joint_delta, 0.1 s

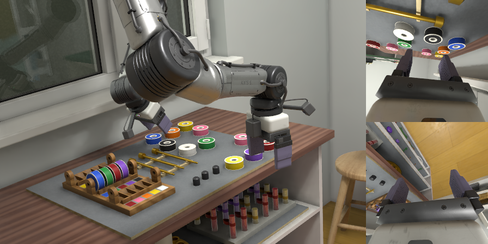R joints 23 29 -74 95 31 -76 26, 329 -118 147, 0 0 -100, 64 -77 1, 94. L joints -22 33 -79 96 -37 -94 -27, -36 229 104, 31 52 -80, -86 51 0, 60. Torso joints 697. Camera 453 -1286 628, -25 92 -31, 97 23 -10

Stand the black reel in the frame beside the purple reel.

L498489505449458456519500
